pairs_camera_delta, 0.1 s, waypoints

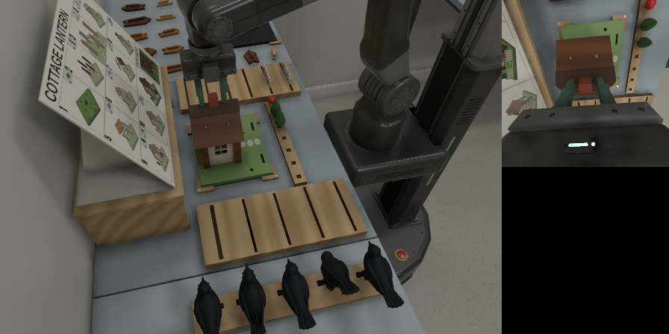R -87 -159 874, 2 63 77, 98 -18 12, 40. Base. Camera 763, -2 -63 -77

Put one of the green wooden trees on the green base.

position x=+5 y=-19 z=-17 rotation rx=-0.2 ry=+0.0 rz=+0.4 | base forward=+0 left=+0 turn_left=+0.0
